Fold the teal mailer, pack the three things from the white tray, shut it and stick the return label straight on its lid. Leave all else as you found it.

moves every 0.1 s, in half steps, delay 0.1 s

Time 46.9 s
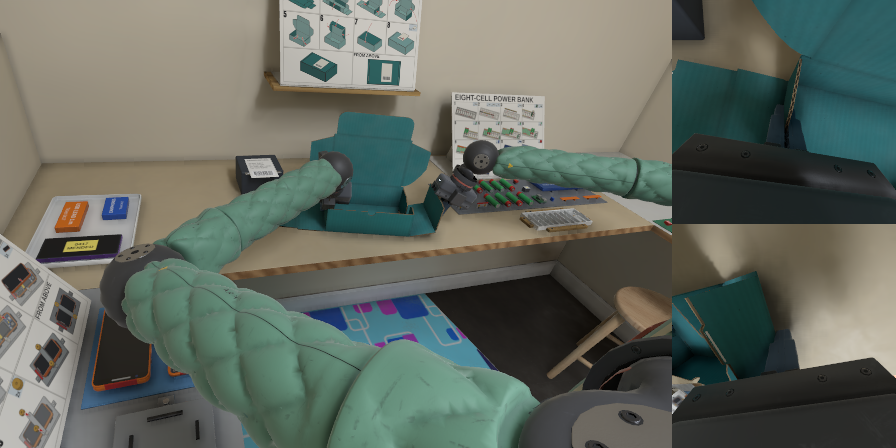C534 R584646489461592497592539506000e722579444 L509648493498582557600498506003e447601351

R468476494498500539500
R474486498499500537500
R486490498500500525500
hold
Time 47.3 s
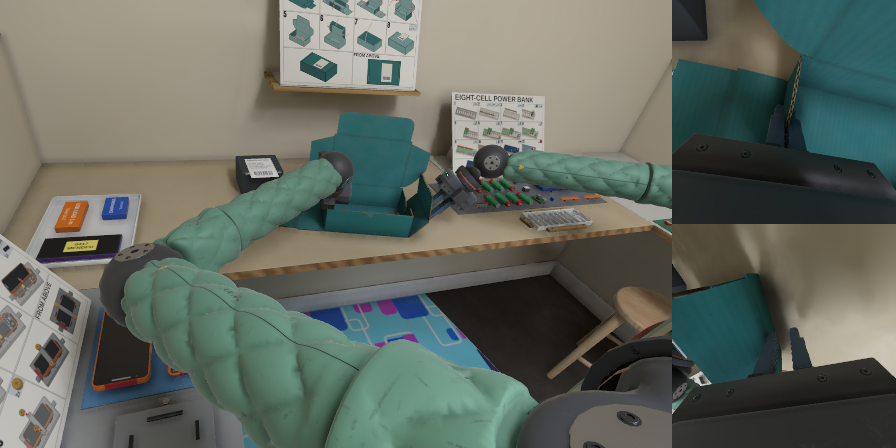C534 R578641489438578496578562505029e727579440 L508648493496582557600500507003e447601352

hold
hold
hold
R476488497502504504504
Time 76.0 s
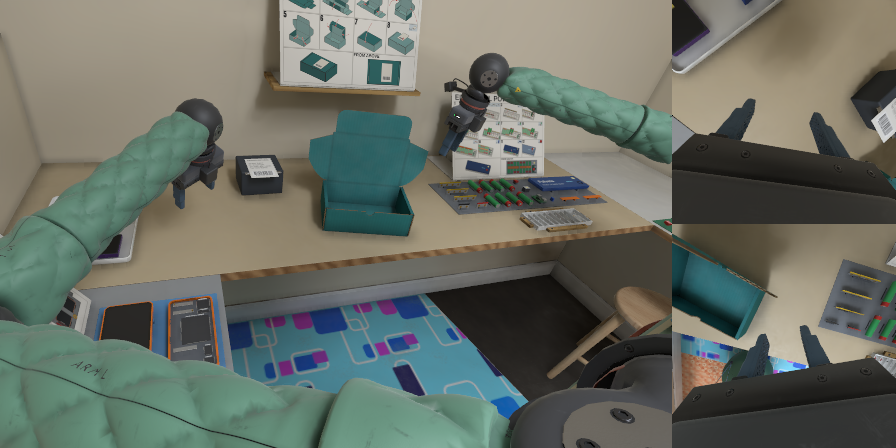C534 R586598502487598512567499575044e711562452 L430625450482594530550483585077e420590310

R510486502494490497500 L404496451490468489500e492486484
L404494451492468489500
L406494450492466489500
L406496450492466489500
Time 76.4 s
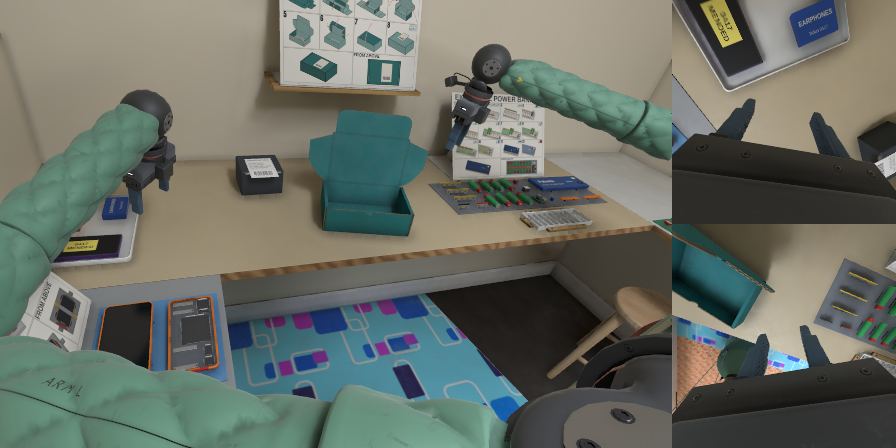C534 R589595503489599507561502579044e711561453 L409624440485597519526485595077e417588304

L407496452492468489500
L406498450492468489500e498492505
L411502451491466487500e500490509
L424518458492466489500e503498519
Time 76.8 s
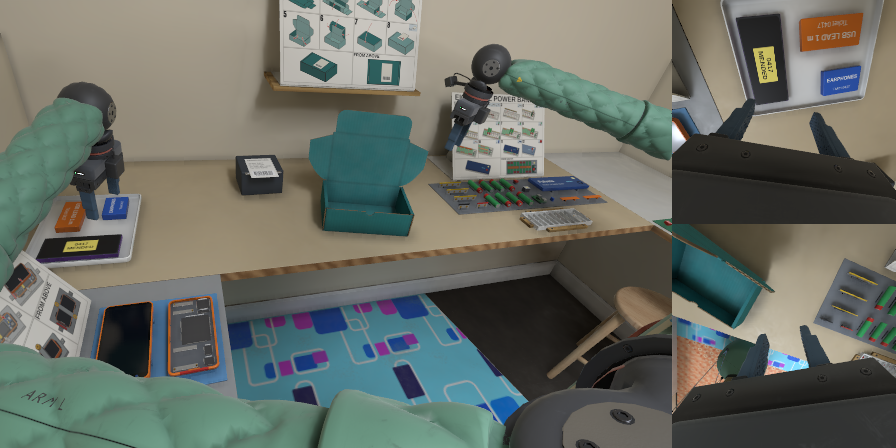C534 R588595503489599507561501579044e711561453 L389624430491599510500490600077e416586300

L446540470492466489500
L467554479492470489500
L485558488493474490500
L496546493495482496500
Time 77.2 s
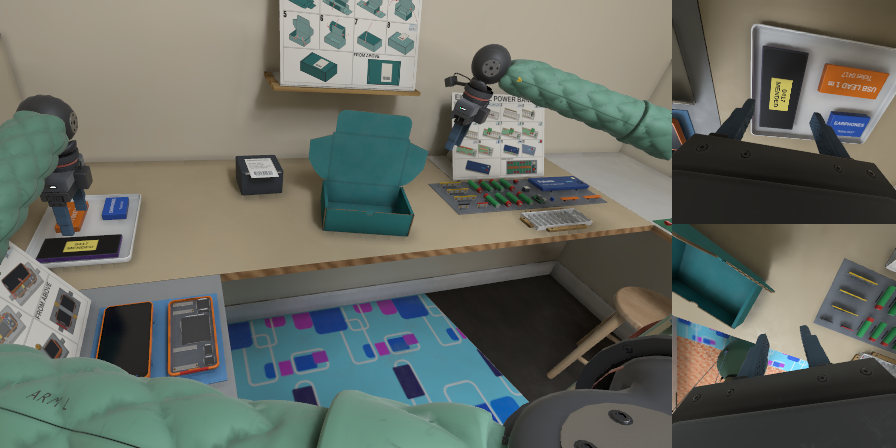C534 R588595503489599507561501579044e711561453 L378634424499600502476498597077e416587301

L501522497497492499500
L501504497500498500500
hold
R501496497
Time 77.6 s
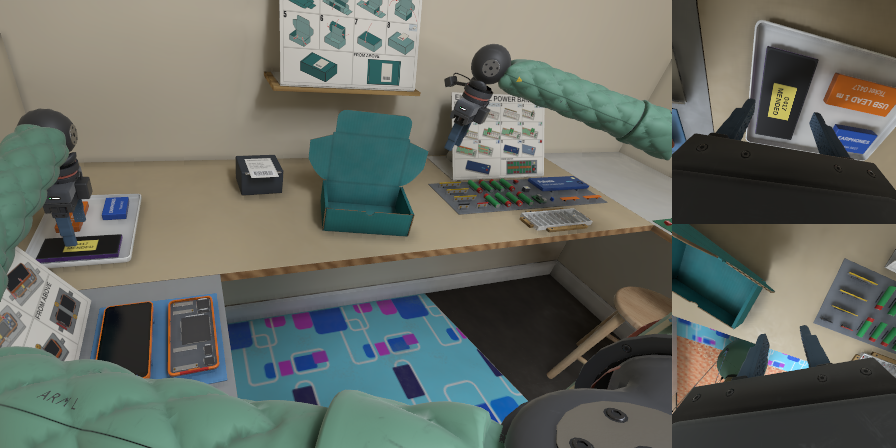C534 R588595503489599507561501579044e711561453 L378638424500600500470500596077e417590302

hold
hold
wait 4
L507518496
L512538494
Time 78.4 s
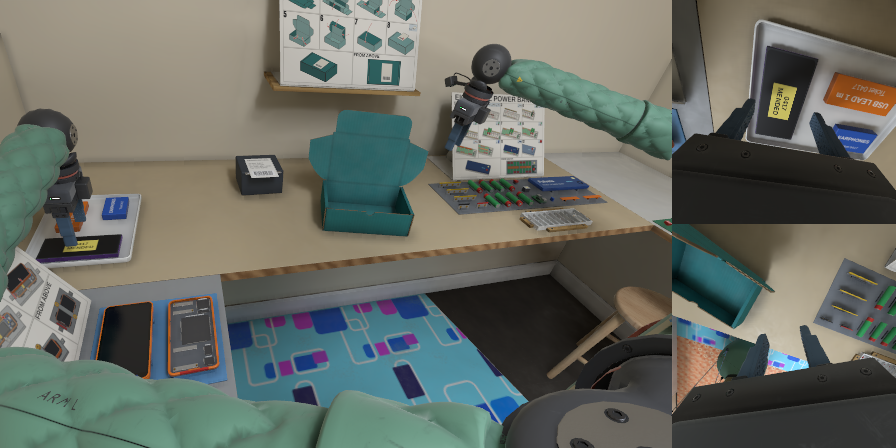C534 R588595503489599507561501579044e711561453 L378638424500600500471500596077e417590302

L509544495
L501532497500498500500
L501524497
L500516496
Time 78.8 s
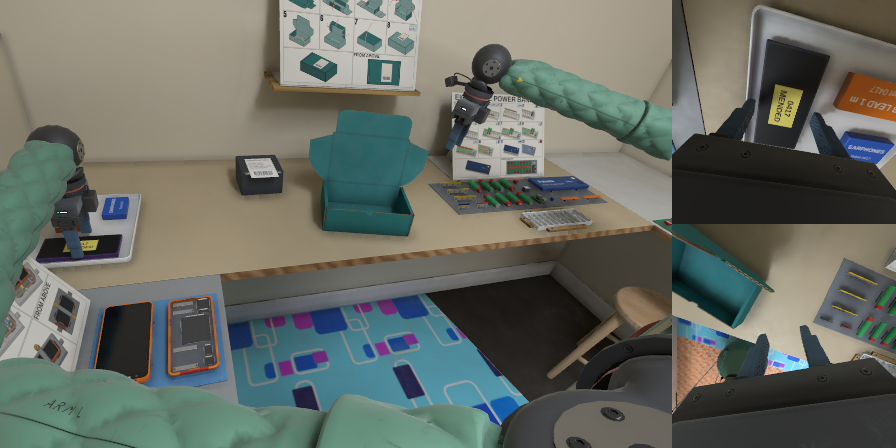C534 R589595503489599507561501579044e711561453 L380646423500600500470500595077e418594302

L498506496
hold
hold
L501496497500500500485
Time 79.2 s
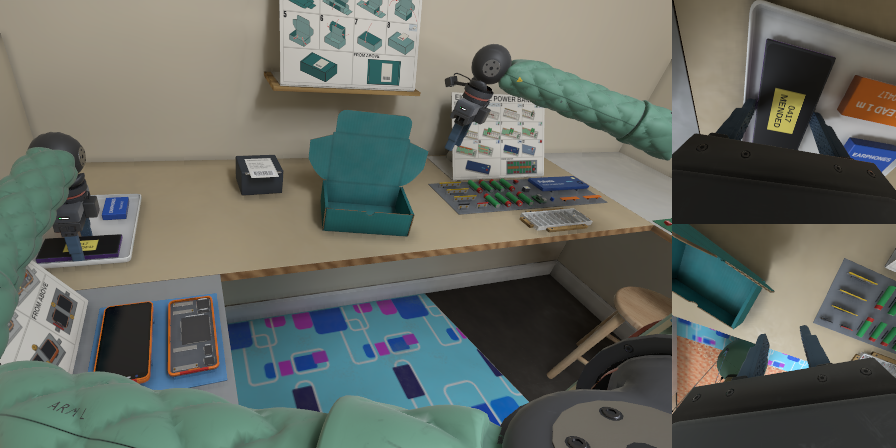C534 R588595503489599507561501579044e711561453 L379649423500600500470500595077e419595302

hold
hold
hold
hold
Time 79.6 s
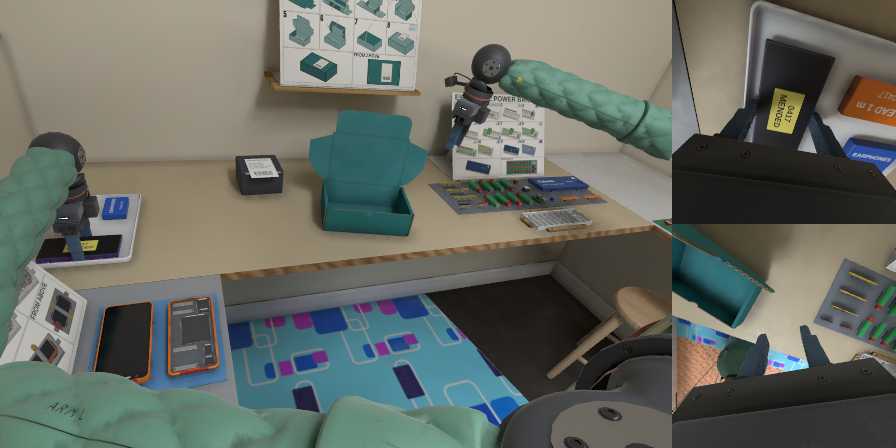C534 R588595503489599507561501579044e711561453 L380649423500600500470500595072e419595302

L499486498
L499472498e502488517
L501456497e499480516
L501448497
L501466497
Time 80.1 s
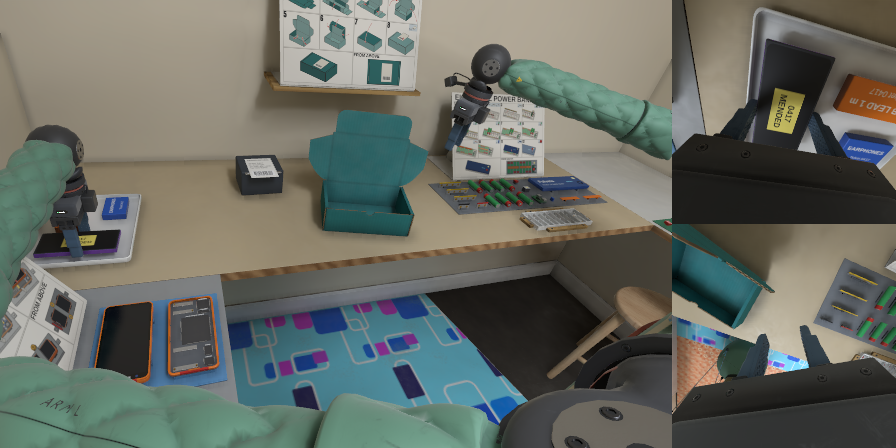C534 R588595503489599507561501579044e711561453 L379644423500600500470500595072e418592301

L502486499
hold
hold
L515474476500502500500
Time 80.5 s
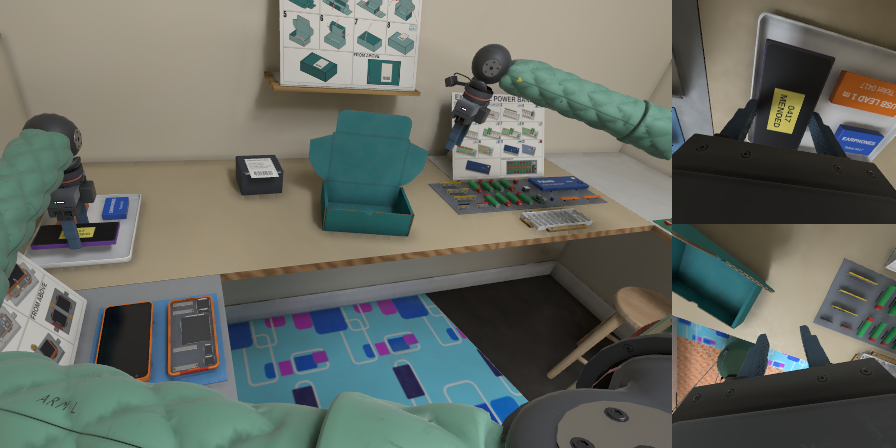C534 R588595503489599507561501579044e711561453 L380640423500600500470500595072e417591302

L533452460500504500500
L561448470502504499500
L589460498500504500500
L601478524499506498500e508506532
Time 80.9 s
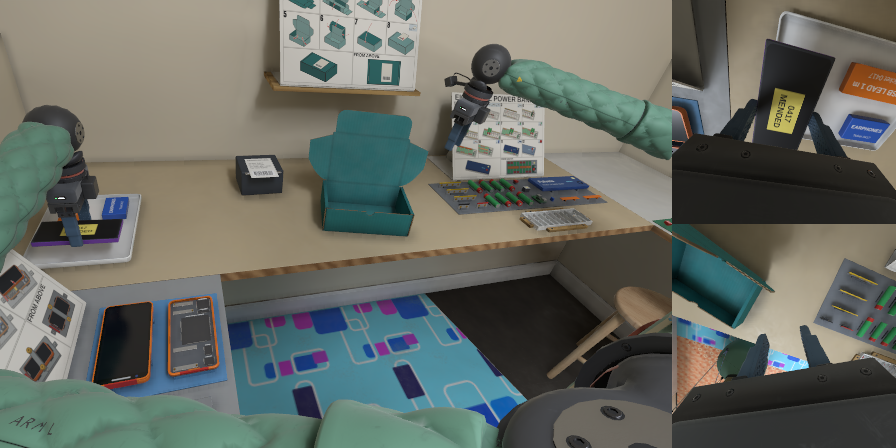C534 R589595503489599507561501579044e711561452 L387633418500600501472499596072e415590295

L601490542499506498500e513508547
L604494547e519516558
L606490548500504500500e521514561
L605490546e523514565
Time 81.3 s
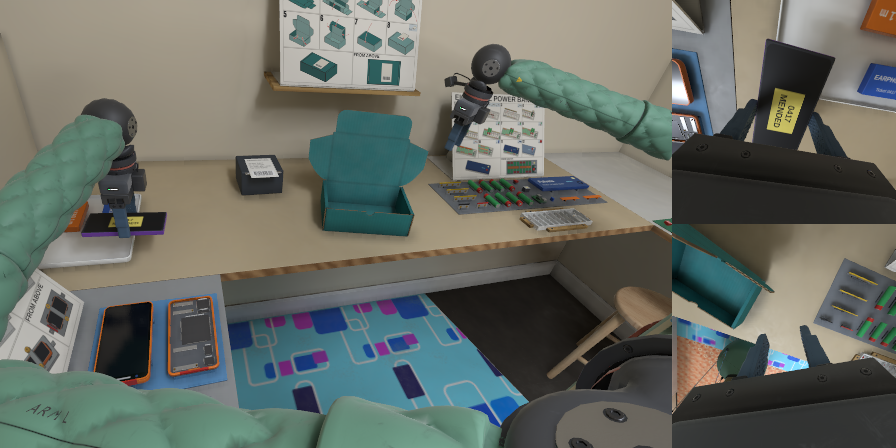C534 R588595503489599507561502579044e711561453 L405631425500600500475500597072e417591300

L603490546502504499500e525516566
L604492547500506500500e527512569
L601492547e530512570
L601492547500504500500e533512571
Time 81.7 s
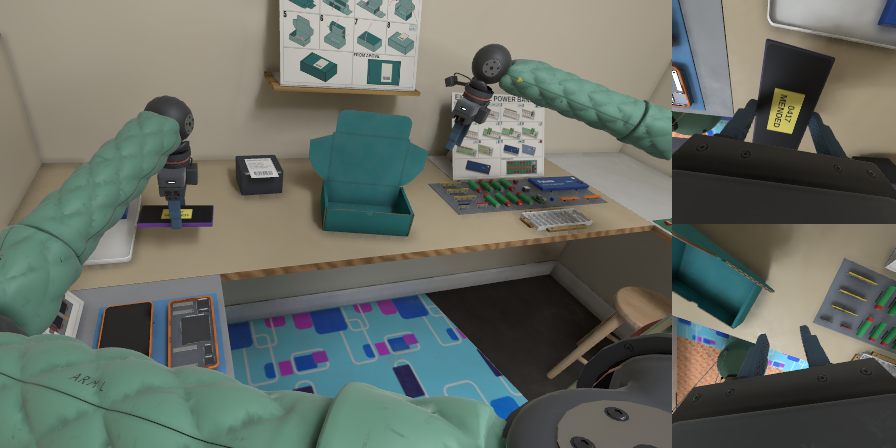C534 R589595503489599507561501579044e711561453 L431629437500600500478500598072e421593311

L603492546502504499500e535512572
L603490546502504499500e538512573
L600492545500504500500e542510575
L600492545500504500500e544508576
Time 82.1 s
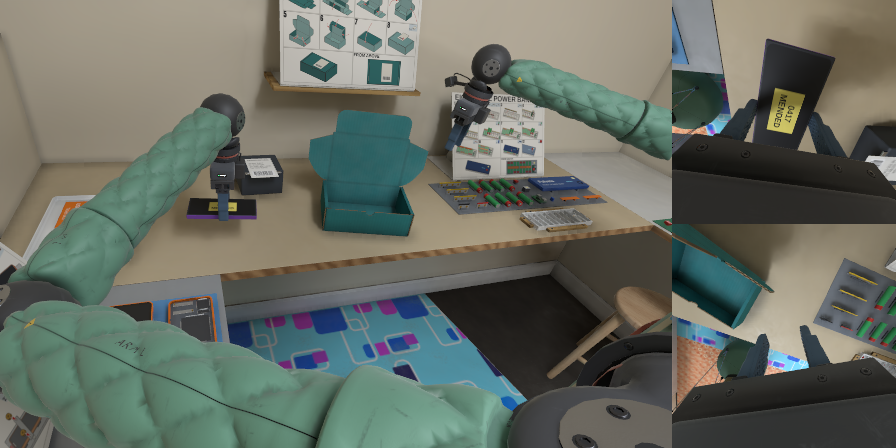C534 R589595503489599507561502579044e711561453 L453628447500600500481500598072e427595325

L600492545502504499500e547508577
L603492546501506497500e550504578
L601490547
L601488547500504500500
